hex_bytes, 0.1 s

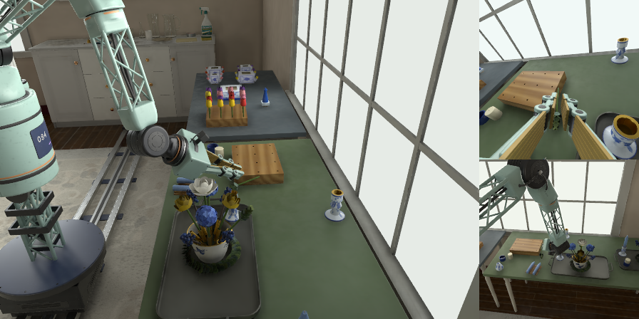R -30 592 1007, 65 58 49, 31 39 -87, 12. Base. Camera 689, -1 48 88, 100 3 0

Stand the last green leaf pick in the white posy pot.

7D57F584580B80D7EDEE5800800800
